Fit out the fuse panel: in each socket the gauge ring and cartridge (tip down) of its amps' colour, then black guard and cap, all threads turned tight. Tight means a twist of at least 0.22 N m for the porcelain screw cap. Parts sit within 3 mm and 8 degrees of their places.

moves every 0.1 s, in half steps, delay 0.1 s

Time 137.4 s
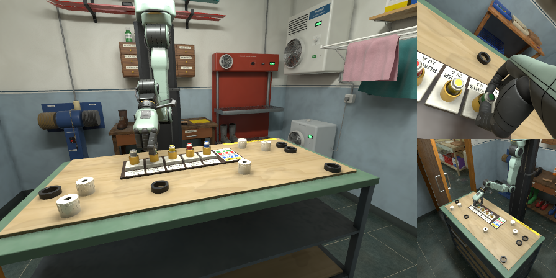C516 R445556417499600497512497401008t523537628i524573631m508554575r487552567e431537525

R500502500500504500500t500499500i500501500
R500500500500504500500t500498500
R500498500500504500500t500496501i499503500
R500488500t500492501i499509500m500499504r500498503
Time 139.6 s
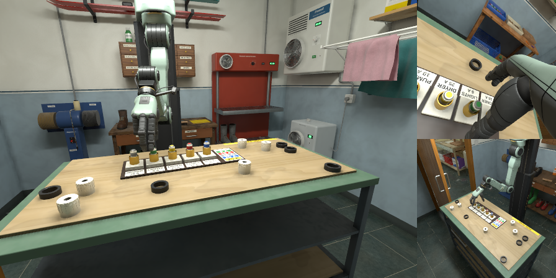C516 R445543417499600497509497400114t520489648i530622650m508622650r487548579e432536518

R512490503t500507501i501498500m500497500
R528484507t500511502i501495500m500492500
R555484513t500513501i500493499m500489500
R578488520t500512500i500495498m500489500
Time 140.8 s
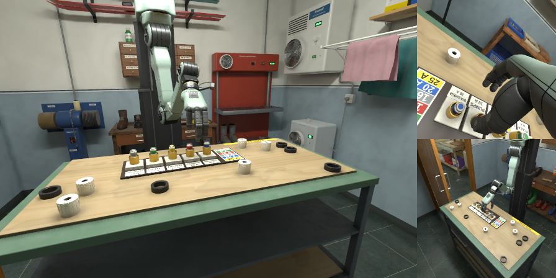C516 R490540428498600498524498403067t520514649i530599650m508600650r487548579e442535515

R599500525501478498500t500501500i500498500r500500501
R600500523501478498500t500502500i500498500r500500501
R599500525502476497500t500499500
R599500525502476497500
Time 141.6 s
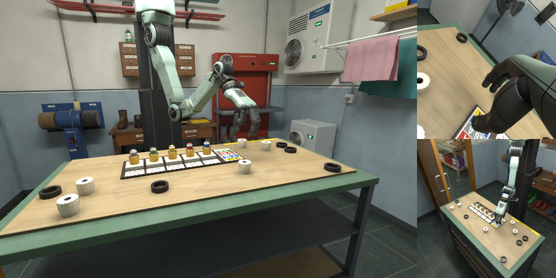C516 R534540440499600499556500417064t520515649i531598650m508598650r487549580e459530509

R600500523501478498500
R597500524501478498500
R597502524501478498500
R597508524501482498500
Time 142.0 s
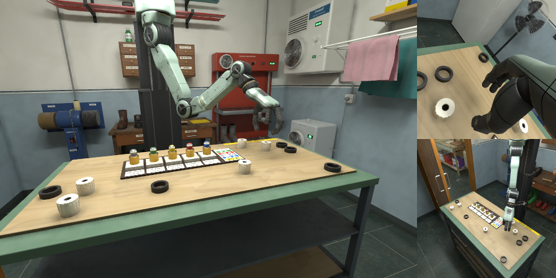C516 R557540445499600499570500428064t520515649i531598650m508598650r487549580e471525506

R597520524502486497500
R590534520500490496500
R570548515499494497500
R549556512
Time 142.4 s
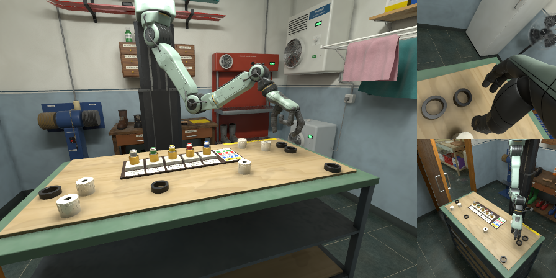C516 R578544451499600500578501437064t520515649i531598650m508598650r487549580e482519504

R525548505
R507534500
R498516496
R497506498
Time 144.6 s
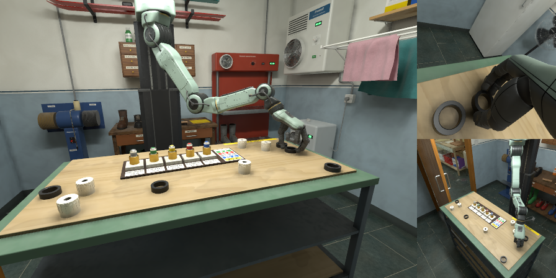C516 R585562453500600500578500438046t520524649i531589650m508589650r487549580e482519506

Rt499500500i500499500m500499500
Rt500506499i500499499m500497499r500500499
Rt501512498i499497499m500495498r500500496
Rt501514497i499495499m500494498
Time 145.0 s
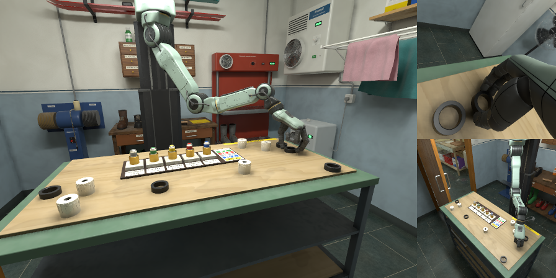C516 R585562453500600500578500438045t519523649i531586650m508587650r487549579e482519506

R498498499t501513498i499494499r500500496
R498484499m500493498r500500497
R496466500i499493499r500500497
R489438498r500500497
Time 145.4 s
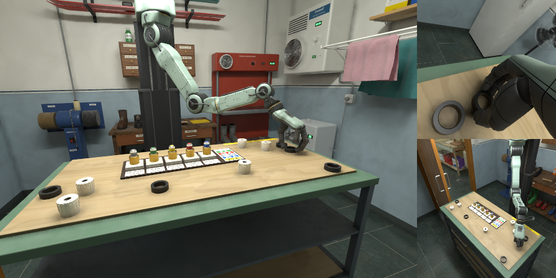C516 R584561453500600500578500438042t520525648i531586650m508587650r487549574e482519506

R475422495500502500500r500501497
R455420490500504500500
R432432486502506501500r500501497
R413454482502510501500
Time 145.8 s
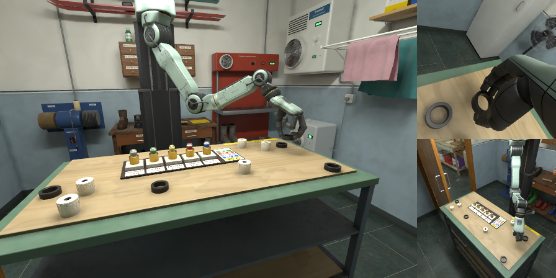C516 R579546452501600500577499436042t520525649i531586650m508587650r487549571e481520505

R403474480501512503500
R398490480501512503500r500502498
R396498479501514503500
R396502479501514503500
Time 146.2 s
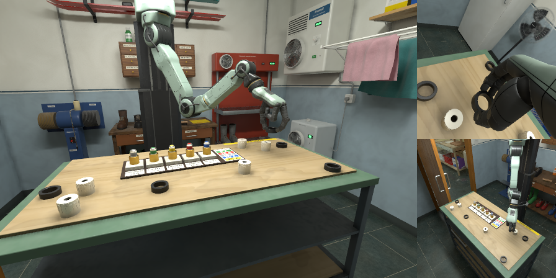C516 R559539448501600500572499430042t520525649i531586650m508587650r487550568e471525506

R396502479501512503500
R395502478499512502500
R396502479499514502500
R396502479501514503500
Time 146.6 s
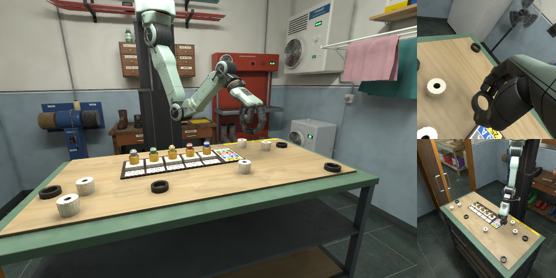C516 R536539443501600500564499424042t520525649i531586650m508587650r487552567e458531509

R397502477501512503500
R397502477501510503500
R398504480501510503500
R404506481
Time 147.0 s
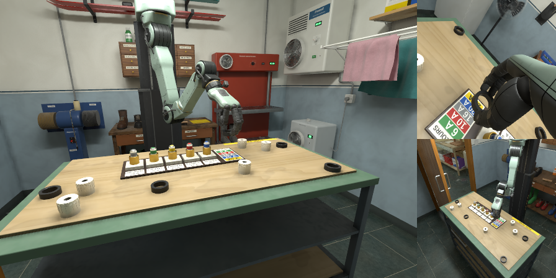C516 R513539438500600500557500418042t520525649i531586650m508587650r487552567e447534513

R418510482
R443512487500502500500
R469512494
R488508497
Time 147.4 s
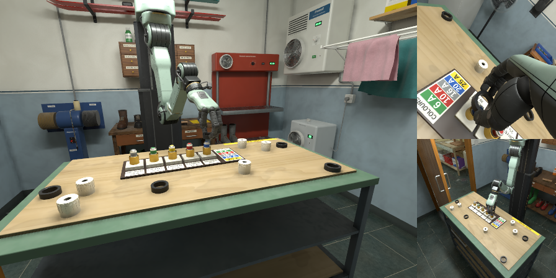C516 R496541435501600500555499416042t520525649i531586650m508587650r487552567e440535516

hold
R500500500501500503500
hold
hold
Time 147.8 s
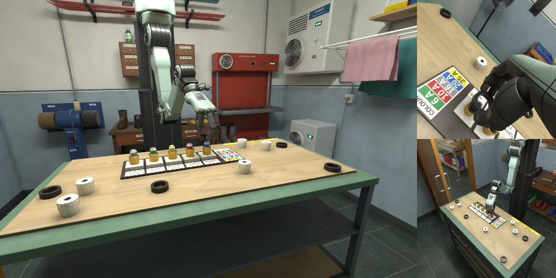C516 R494542434500600500554500416042t520525649i531586650m508587650r487552567e439536517

R500512500
R502526501
R502536501
R500544500
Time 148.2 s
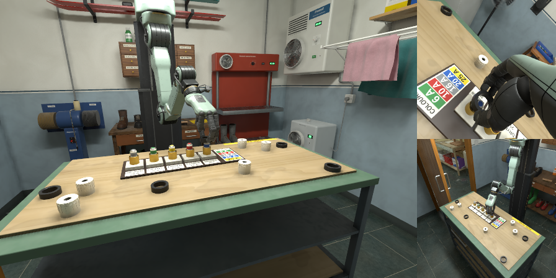C516 R494545434500600501554501416042t520525649i531586650m508587650r487552567e439536518

R500546500
R500542500498500499500
R499532502
R499520502
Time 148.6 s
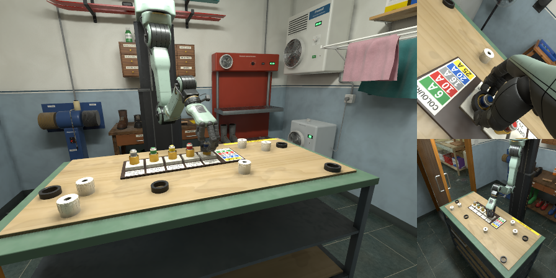C516 R494554434500600500555501416042t520525649i531586650m508587650r487552567e436537523

R500510500
hold
hold
R500502500500498500500t500510498i500496499m500495499
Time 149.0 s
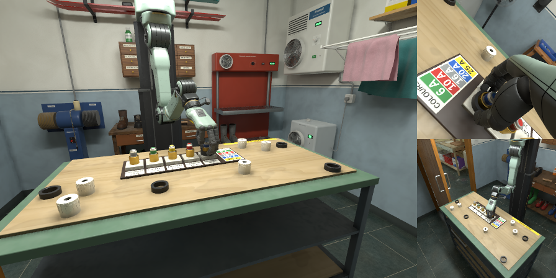C516 R494557434500600500555500416042t520525649i531586650m508587649r487552567e435537525

Rt500503500i500499500m500498500
R500500500500496500500t500499500i500501500m500501500
R500500500500496500500
R498502499500496500500t500499500i500501500m500501500
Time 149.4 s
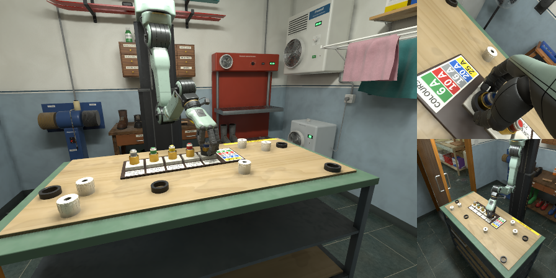C516 R494557434500600500557500418045t520523649i531587650m508588650r487552567e435537524

R500498500500496500500i500501500m500501500
R505484503t500497500i500503500m500503500
R515470506t500494500i500507500m500507500r500498504
R543464518t500492500i500509500m500508500r500497507
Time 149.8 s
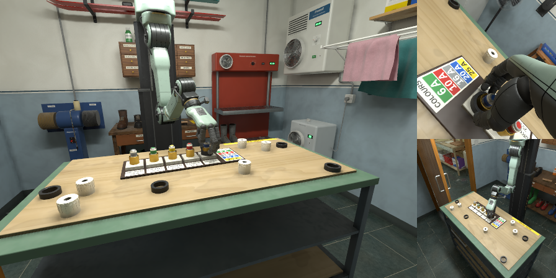C516 R495555435500600500558500419049t520521649i531589650m508590650r487552567e435537524

R572466528m500506500r500497508
R590476536r500499507
R597488540t500499500r500500505
R599496541r500500504
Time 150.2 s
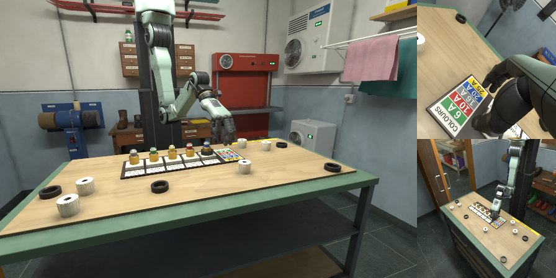C516 R511549442500600500558500419063t520515649i531597650m508597650r487548577e441536520

R600498540501502498500
R600500540
R599500541500502500500
R599500541
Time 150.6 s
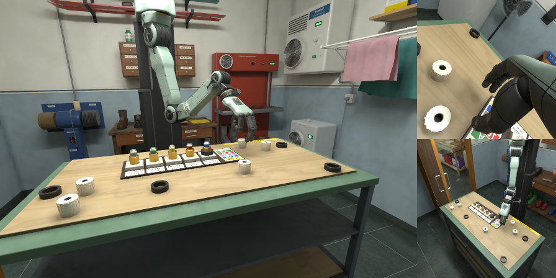C516 R533548450499600500557500418064t519514649i531597650m508597650r487548580e451534517

R599500541
R599500541501502498500
R600500540
R598502539
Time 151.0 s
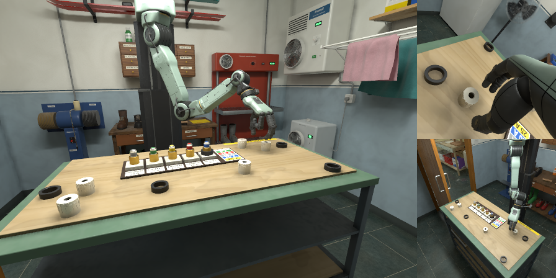C516 R556549460499600500556501417064t519514649i531597650m508597650r487548580e464530516

R597508540499500497500
R589516538
R577522531
R549524519
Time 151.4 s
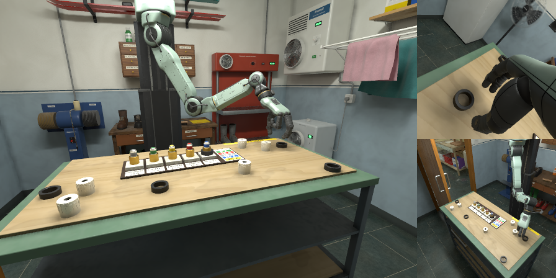C516 R576551468499600500555500417064t519514649i531597650m508597650r487548580e478524516

R523522509
R506514501
hold
hold
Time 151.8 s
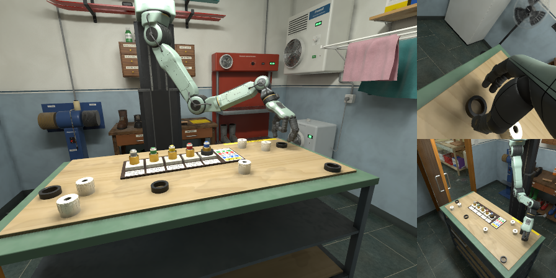C516 R582555470500600500555500417064t519514649i531597650m508597650r487548580e482522517

hold
R500510500t500502500i500498500m500498500
R499520502i500499500m500499500
R497526501t500506500i500497500m500497500r500500499
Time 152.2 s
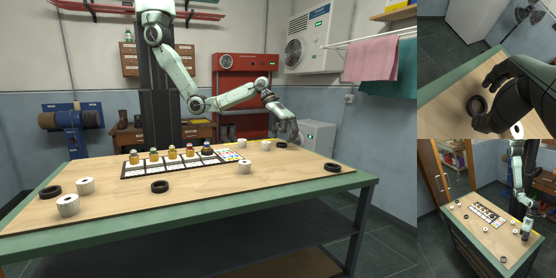C516 R581557470500600500555500417062t520515649i531596650m508596650r487548580e482522517

R497528501t500503500r499500500
R500524500t500504500i500498500m500498500r500500499
R500514500t500499500r500500501
R500506500
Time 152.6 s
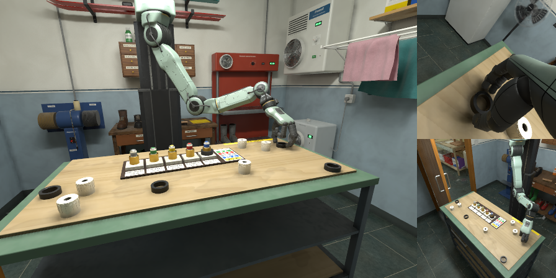C516 R581562470500600500555500417056t520519649i531594650m508594650r486548579e480523517

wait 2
Rt500502500i500498500m500498500
Rt500505500i500495500m500495500
Ri500495500m500495500
Rt500505500i500495500m500495500
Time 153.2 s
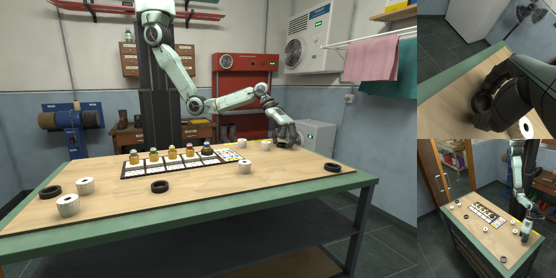C516 R581562470500600500555500417053t520520649i531592650m508592650r487548580e480523517

Rt500504500i500495500m500495500
Rt500504500i500495500m500495500
Rt500499500i500495500m500501500
Rt500504499i500499499m500499499r500500499
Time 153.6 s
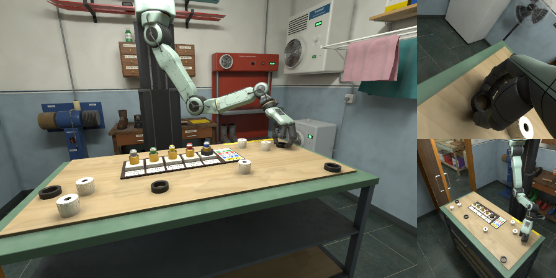C516 R581562470500600500555500417044t520523649i531586650m508587650r487548580e480523517

Rt500509498i499498499m500497498r500500497
Rt501515497i499496499m500494498r500500496
R499498502i499494499m500494499r500500496
R497484501t501512498m500493499r500500496
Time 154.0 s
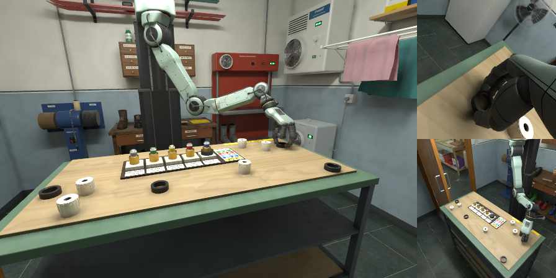C516 R581562470500600500555500417042t520525648i531586650m508587649r487548577e480523517

R497466498r500500497
R491442495r500500497
R479426492r500501497
R459422483500502500500
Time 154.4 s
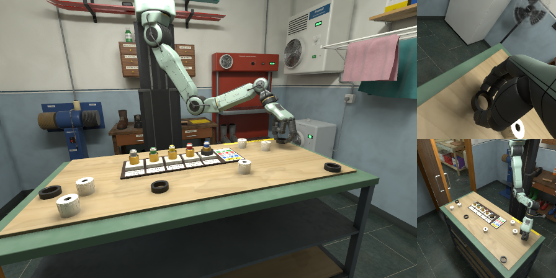C516 R580555470500600500555500417042t520525648i531586650m508587650r487548573e481523517

R439430474r500501497
R421452468502504501500
R412474465501504503500r500501497
R407490462501504503500
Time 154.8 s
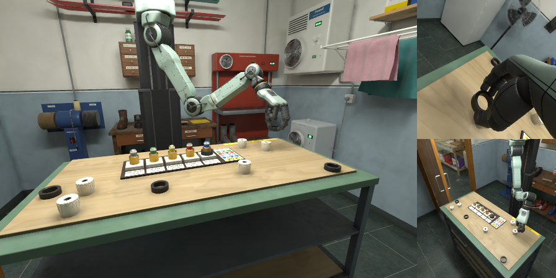C516 R568540465501600500554499416042t520525648i531586650m508587650r487550569e477525515

R405498461501506503500
R405500461499506502500r500501499
R405500461499506502500
R406502463502506501500
